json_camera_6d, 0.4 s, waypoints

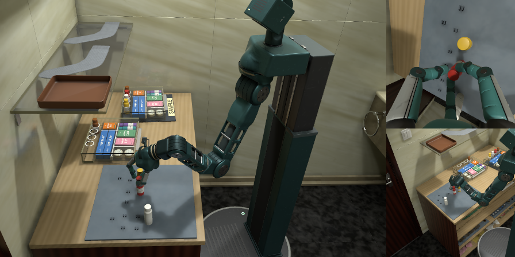R -216 192 1297, -42 70 58, 88 47 7, 20, tips 0 -13 149, 18 10 152, -18 11 152. Base. Camera 1014, 4 -82 -57
{"arm": {"position": [-0.216, 0.192, 1.297], "rotation": [0.223, -0.545, 0.808, 0.882, 0.466, 0.071], "gripper": 0.020, "thumb": [0.000, -0.013, 0.149], "index": [0.018, 0.010, 0.152], "middle": [-0.018, 0.011, 0.152]}, "base": [0.000, 0.000, 0.000]}

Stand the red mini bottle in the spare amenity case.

{"arm": {"position": [-0.260, 0.114, 1.290], "rotation": [0.249, -0.543, 0.802, 0.878, 0.477, 0.050], "gripper": 0.005, "thumb": [0.000, -0.013, 0.149], "index": [0.009, 0.005, 0.148], "middle": [-0.010, 0.006, 0.148]}, "base": [0.000, 0.000, 0.000]}
